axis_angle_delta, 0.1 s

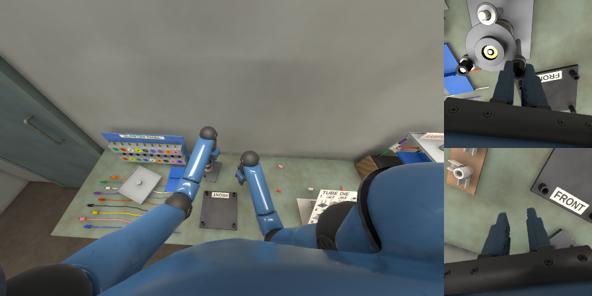R 406 -191 145, 0 0 -100, -40 92 0, 28. L 545 -35 180, 0 0 -100, -62 -78 0, 16. Base. Camera 102 -14 901, 58 -11 -81, -19 -98 0

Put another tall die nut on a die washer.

right position: 0.0 0.0 0.0
left position: 0.0 0.0 -0.5; rotation: 0.00 0.00 -1.00 11.5; gripper: 0.7
base: 0.0 0.0 0.0
